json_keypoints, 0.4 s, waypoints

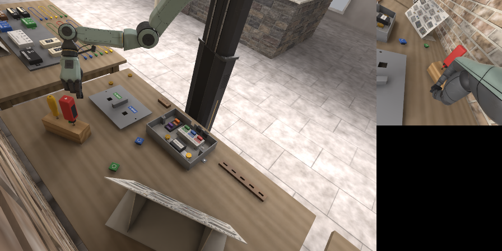R 644 -35 127, 1 7 -100, 35 94 7, 4, tips 20 39 148, 22 69 150, 8 54 76, -14 51 67. Base. Camera 728 876 835, -47 -53 -71, -84 51 17
{"arm": {"points": [642.7, -42.9, 247.0, 640.3, -46.0, 126.5, 648.5, -23.9, 128.1], "thumb": [19.8, 38.7, 148.4], "index": [21.5, 68.7, 150.3], "middle": [8.5, 54.4, 76.0], "ring": [-13.5, 51.4, 67.4]}, "base": [0.0, 0.0, 0.000]}

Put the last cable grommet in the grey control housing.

{"arm": {"points": [588.3, 110.1, 242.7, 584.8, 110.3, 122.4, 599.8, 123.5, 123.6], "thumb": [22.7, 61.3, 140.9], "index": [25.6, 45.7, 141.2], "middle": [8.5, 53.5, 76.5], "ring": [-13.5, 50.6, 68.0]}}
